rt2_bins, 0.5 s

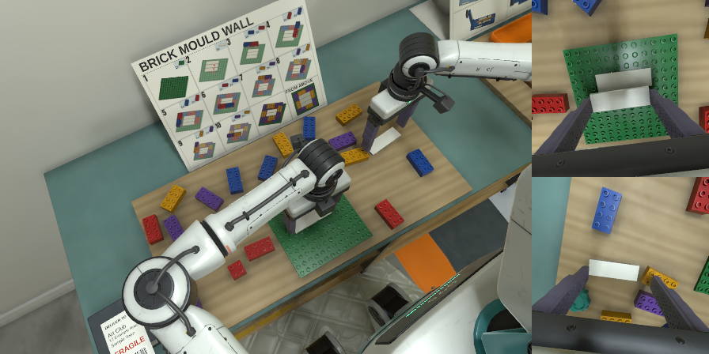R 459 -262 73, 0 0 -100, -2 100 0, 103. L 395 7 63, 0 1 -100, -7 -100 -1, 95. Base. Camera 206 196 834, 39 -19 -90, -56 -83 -6

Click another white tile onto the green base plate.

0 129 119 120 129 128 128 51 124 121 119 128 129 126 86 128 128 128
